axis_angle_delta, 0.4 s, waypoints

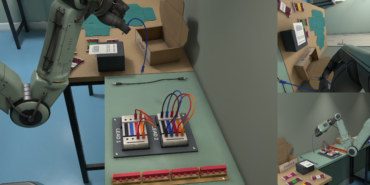R 556 239 264, 71 15 -69, -19 98 2, 0, tips 23 44 128, 25 65 131, 8 54 76, -13 52 67. Base. Camera 516 -525 633, 8 77 -64, 100 -9 1

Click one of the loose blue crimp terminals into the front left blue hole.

position: -1.4 0.0 0.2; rotation: -0.09 -0.95 0.29 3.6; gripper: 0.0; thumb: 0.0 0.4 -0.2; index: 0.1 -0.4 -0.2; middle: 0.0 0.0 0.0; ring: 0.0 0.0 0.0
base: 0.0 0.0 0.0
